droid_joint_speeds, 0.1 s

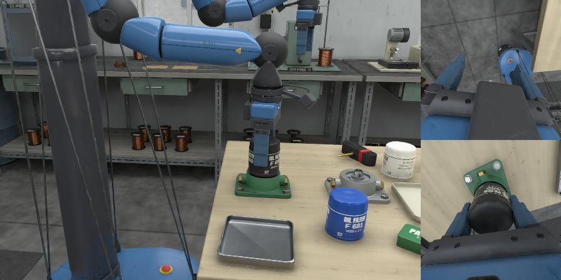R joints -18 15 71 0 -86 -168, 499 -76 84, 0 0 -100, 11 -99 0, 68. L joints 32 18 97 0 -115 -32, 463 457 254, 0 0 -100, 0 -100 0, 94. Torso joints 845. Base. Camera 717 -828 398, -40 85 -34, 91 42 0

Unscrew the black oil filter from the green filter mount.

[0.01, -0.01, 0.01, 0.00, 0.00, -0.01, 0.12, -0.01, -0.01, 0.02, 0.00, -0.01, 0.00, 0.00, 0.000, 0.000, 0.000, 0.00]
